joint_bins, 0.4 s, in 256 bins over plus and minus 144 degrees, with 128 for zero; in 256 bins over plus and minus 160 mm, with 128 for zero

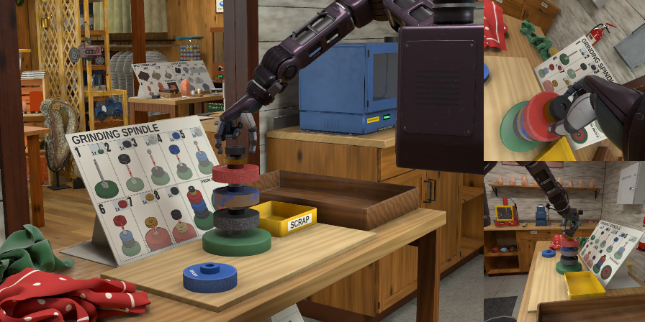R joints 128 35 -146 106 82 -24 49, 541 -131 1088, -1 0 -100, 90 43 -1, 37, tips 13 5 105, 13 73 105, 5 37 62, -8 34 56, -17 32 50. Torso joints 755. Base. Camera -282 1151 1325, 53 -83 -17, -85 -53 -2

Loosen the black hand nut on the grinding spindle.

118 126 145 129 120 91 166 116 128 128 128 128 128 128 128 128 128 128 128 128 128 128 128 127 128 128 128
